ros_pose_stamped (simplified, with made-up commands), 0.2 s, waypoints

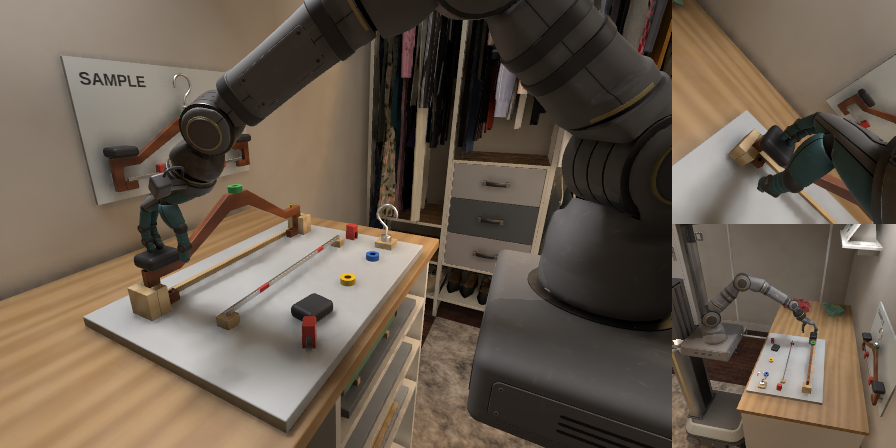R 609 180 962, 4 1 -100, 100 0 4, 56, tips 12 5 105, 18 74 105, 3 74 105. Base. Camera 163 471 1166, 45 -83 -33, -88 -48 0
pose: {position: {x: 0.6090, y: 0.1796, z: 0.9623}, orientation: {x: 0.707, y: 0.707, z: 0.015, w: 0.010}}
gripper: {position: 0.0559}
thumb: {thumb_x: 0.0124, thumb_y: 0.0053, thumb_z: 0.1046}
index: {index_x: 0.0180, index_y: 0.0738, index_z: 0.1053}
middle: {middle_x: 0.0030, middle_y: 0.0736, middle_z: 0.1045}
base: {forward: 0.0000, left: 0.0000, turn_left: 0.000}

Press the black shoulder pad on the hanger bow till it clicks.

pose: {position: {x: 0.6074, y: 0.1800, z: 0.9670}, orientation: {x: 0.707, y: 0.707, z: 0.002, w: 0.000}}
gripper: {position: 0.0552}
thumb: {thumb_x: 0.0125, thumb_y: 0.0047, thumb_z: 0.1046}
index: {index_x: 0.0170, index_y: 0.0726, index_z: 0.1052}
middle: {middle_x: 0.0039, middle_y: 0.0733, middle_z: 0.1059}
base: {forward: 0.0000, left: 0.0001, turn_left: 0.000}
